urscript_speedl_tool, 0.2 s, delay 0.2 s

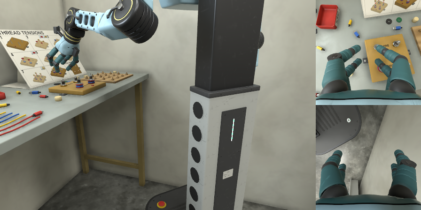R 357 548 1036, -8 98 20, 1 -20 98, 112, tips 19 -66 131, 19 66 131, -19 66 131, -19 -66 131. L -396 116 872, -56 76 32, 49 -1 87, 33, tips 19 25 131, 19 -25 131, -19 -24 131, -19 24 131. Base. Camera 1076, 0 31 95, 100 1 0

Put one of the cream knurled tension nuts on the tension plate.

speedl(in_tool([0.000, 0.000, 0.000, 0.00, 0.00, 0.00]), a=5) # right
rq_move(0) # right
set_thumb([0.000, 0.000, 0.000]) # right
set_index([0.000, 0.000, 0.000]) # right
set_middle([0.000, 0.000, 0.000]) # right
set_ring([0.000, 0.000, 0.000]) # right
speedl(in_tool([-0.091, -0.112, 0.057, 0.43, 0.02, -0.48]), a=5) # left
rq_move(179) # left
set_thumb([0.000, 0.000, 0.000]) # left
set_index([0.000, 0.000, 0.000]) # left
set_middle([0.000, 0.000, 0.000]) # left
set_ring([0.000, 0.000, 0.000]) # left
set_base([0.000, 0.000, 0.00])
